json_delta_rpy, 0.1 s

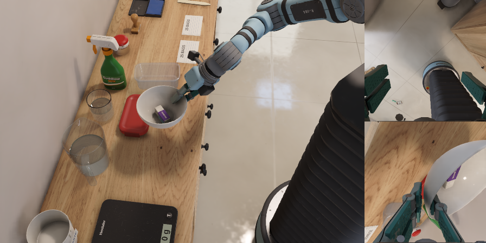R 374 -487 135, 41 -41 -81, 88 -6 48, 12. L 552 211 201, 0 0 -100, 0 -100 0, 120. Camera 795 98 991, -35 -48 -80, -79 61 -2

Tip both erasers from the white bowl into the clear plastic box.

{"right": {"position": {"x": -3.7, "y": -6.7, "z": 0.4}, "rotation": {"roll": 0.6, "pitch": -0.3, "yaw": -4.9}, "grip": 0.00}}
